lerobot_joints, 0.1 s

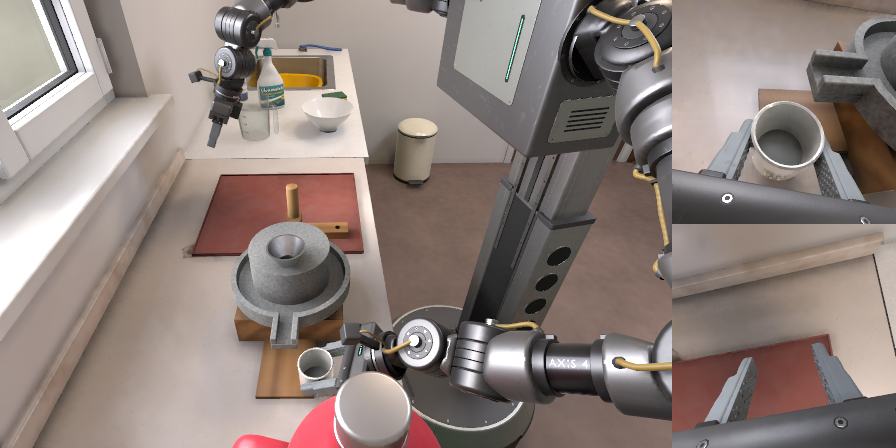R joints 95 40 -117 85 -53 -14 -35, 658 -363 173, 40 -7 -91, -17 -98 0, 56. L joints 42 61 -93 106 12 -22 -114, 517 306 56, 72 -37 -59, -46 -89 0, 56. Torso joints 829. Base. Camera 574 676 659, -19 -76 -62, -97 23 0
{"right_j1.pos": 95.0, "right_j2.pos": 39.7, "right_j3.pos": -117.1, "right_j4.pos": 85.0, "right_j5.pos": -52.7, "right_j6.pos": -13.7, "right_j7.pos": -35.3, "right_grip.pos": 51, "left_j1.pos": 41.8, "left_j2.pos": 61.4, "left_j3.pos": -93.2, "left_j4.pos": 106.3, "left_j5.pos": 12.4, "left_j6.pos": -22.5, "left_j7.pos": -114.4, "left_grip.pos": 51, "t1.pos": 828.9, "forward.pos": 0.0, "left.pos": 0.0, "turn_left.pos": 0.0}

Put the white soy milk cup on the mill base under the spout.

{"right_j1.pos": 95.0, "right_j2.pos": 39.7, "right_j3.pos": -117.1, "right_j4.pos": 84.9, "right_j5.pos": -52.7, "right_j6.pos": -13.7, "right_j7.pos": -35.4, "right_grip.pos": 51, "left_j1.pos": 42.3, "left_j2.pos": 57.5, "left_j3.pos": -92.6, "left_j4.pos": 102.3, "left_j5.pos": 11.5, "left_j6.pos": -22.4, "left_j7.pos": -113.8, "left_grip.pos": 42, "t1.pos": 828.9, "forward.pos": 0.0, "left.pos": 0.0, "turn_left.pos": 0.0}
